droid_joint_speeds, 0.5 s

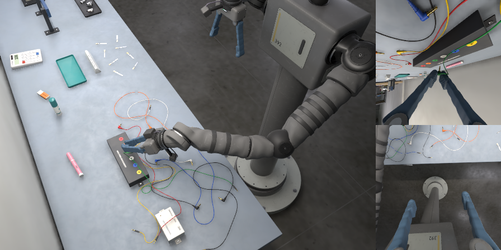R joints 115 33 -76 122 -101 126 -135, 327 -94 1194, 0 0 -100, 9 -100 0, 124. L joints 54 7 -46 63 65 -52 -17, 773 -71 930, 59 -61 -53, 80 55 25, 6. Camera 927 596 1926, -32 -50 -80, -84 54 -1

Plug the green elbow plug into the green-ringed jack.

[0.00, 0.00, 0.00, 0.00, 0.00, 0.00, 0.00, 0.00, -0.04, -0.04, 0.08, -0.03, -0.01, 0.04, 0.26, 0.96]
